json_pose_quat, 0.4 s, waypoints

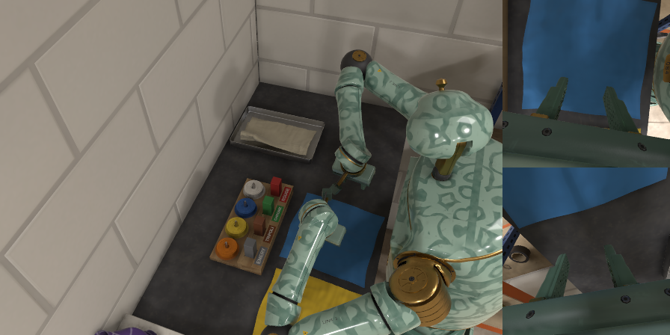R 310 -160 896, -5 -34 -94, 99 -13 -1, 49. L 337 52 897, -5 -38 -92, -99 13 0, 50. Base. Camera 228 719 1987, 28 -58 -77, -93 -38 -5
{"right": {"position": [0.310, -0.160, 0.896], "rotation": [0.112, 0.739, 0.651, -0.132], "gripper": 0.049}, "left": {"position": [0.337, 0.052, 0.897], "rotation": [0.147, 0.648, -0.736, 0.130], "gripper": 0.050}, "base": [0.000, 0.000, 0.000]}

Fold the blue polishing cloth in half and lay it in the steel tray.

{"left": {"position": [0.337, 0.051, 0.897]}, "base": [0.000, 0.000, 0.115]}
